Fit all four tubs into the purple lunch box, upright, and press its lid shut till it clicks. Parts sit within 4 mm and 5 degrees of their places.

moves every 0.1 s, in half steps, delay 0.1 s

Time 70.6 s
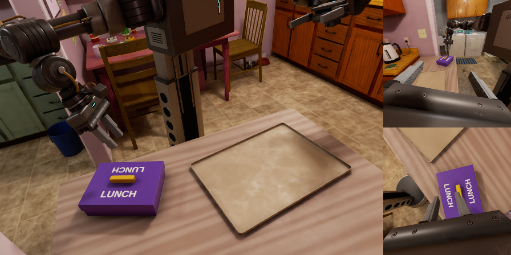C537 R439598372539592497492500400037e368537415 L582554442410512458462529588110e636557537

hold
hold
hold
hold
hold
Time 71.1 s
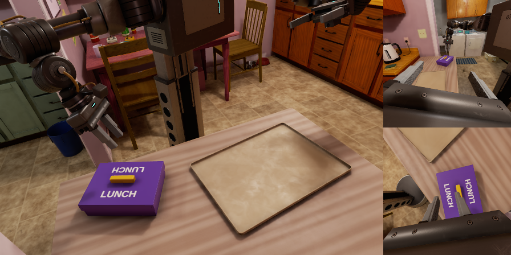C537 R439598372539592497492500400037e368537415 L582554442410512458462529588110e636557537

done
